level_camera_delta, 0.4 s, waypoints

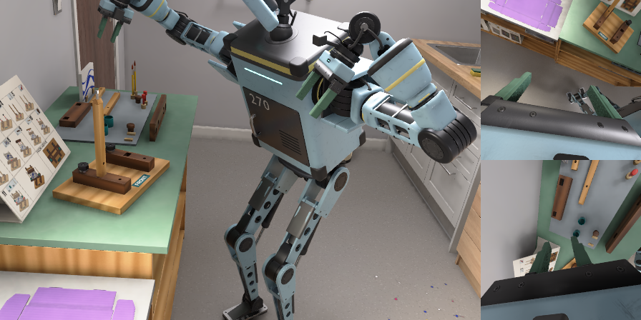R -445 422 1732, -35 93 -12, 81 36 46, 39. L 194 380 1079, -50 86 -8, -16 0 99, 110. Base. Camera 765, 4 45 89, 100 -8 0

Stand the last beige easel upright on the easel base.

R468508616487513486500 L500500500500500500500 B500500500
